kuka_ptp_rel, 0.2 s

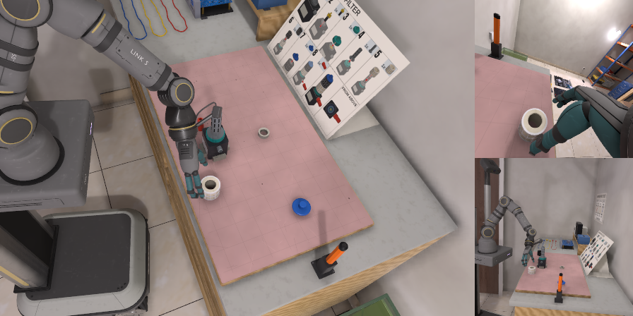R joints -41 25 -40 119 -38 43 142, 460 -89 83, 32 -7 -95, -21 -98 0, 76, tips 13 -5 105, 18 84 106, 3 84 105. Torso joints 573. Camera 420 -524 856, 14 53 -84, 99 -13 9

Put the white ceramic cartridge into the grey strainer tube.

PTP_REL {A1 1.82, A2 3.56, A3 1.25, A4 -2.42, A5 1.63, A6 -1.32, A7 -0.51}
GRIP(70.1)
SET_thumb({thumb_x -0.1, thumb_y 4.9, thumb_z 0.0})
SET_index({index_x 0.1, index_y -4.6, index_z -0.1})
SET_middle({middle_x 0.0, middle_y -6.2, middle_z 0.0})
